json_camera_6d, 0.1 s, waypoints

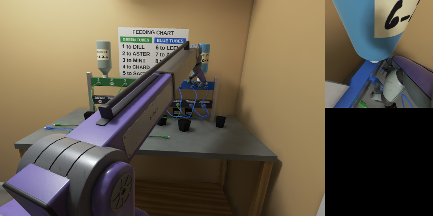R 190 -133 1043, -39 69 61, 92 33 22, 8, tips 17 28 104, 18 68 105, 7 34 81, -9 31 76, -18 31 67. Base. Camera 402, 3 -96 -28
{"arm": {"position": [0.190, -0.133, 1.043], "rotation": [0.050, -0.645, 0.762, 0.921, 0.325, 0.215], "gripper": 0.008, "thumb": [0.017, 0.028, 0.104], "index": [0.018, 0.068, 0.105], "middle": [0.007, 0.034, 0.081], "ring": [-0.009, 0.031, 0.076], "little": [-0.018, 0.031, 0.067]}, "base": [0.000, 0.000, 0.000]}

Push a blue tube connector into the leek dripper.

{"arm": {"position": [0.190, -0.140, 1.029], "rotation": [0.037, -0.646, 0.762, 0.921, 0.318, 0.225], "gripper": 0.009, "thumb": [0.017, 0.029, 0.105], "index": [0.017, 0.068, 0.105], "middle": [0.006, 0.036, 0.086], "ring": [-0.009, 0.031, 0.077], "little": [-0.018, 0.032, 0.070]}, "base": [0.000, -0.001, 0.000]}
